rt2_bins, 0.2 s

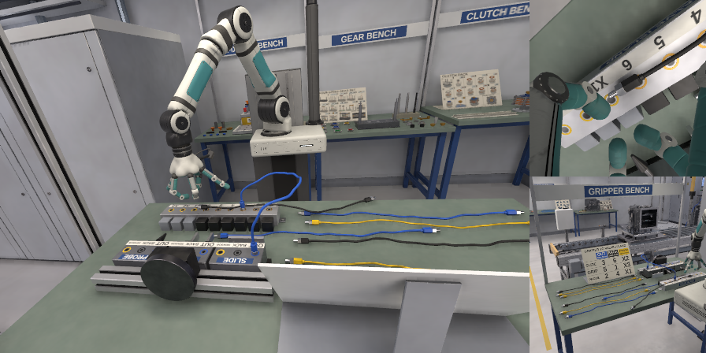R 455 -271 103, 0 0 -100, 100 -6 0, 33, tips 0 -25 132, 112 -36 130, 14 19 133, -14 20 133, -111 -36 131. Base. Camera 1152 87 473, -90 -14 -41, -10 99 -11

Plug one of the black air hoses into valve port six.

0 126 139 112 128 128 124 202 128 128 128 128 128 128 128 128 128 128 128 128 128 128 128 128 128 128
